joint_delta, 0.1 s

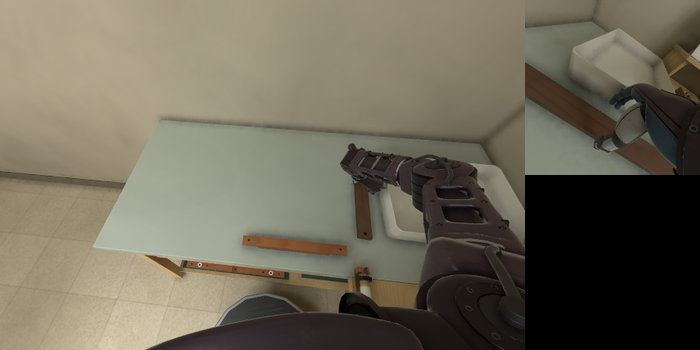R joints 56 45 -100 55 50 -69 148, 470 -448 802, 16 -5 -98, -35 -94 -1, 61, tips 12 2 105, 20 76 105, 6 76 105, -8 34 56, -18 33 50. Torso joints 777. Base. Head -10 56. Camera 122 -15 1486, 55 -9 -83, -17 -99 0

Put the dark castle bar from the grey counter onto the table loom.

R492490501481498510497500t500499499i500500500m500500500r500501500l500500500 B500500500
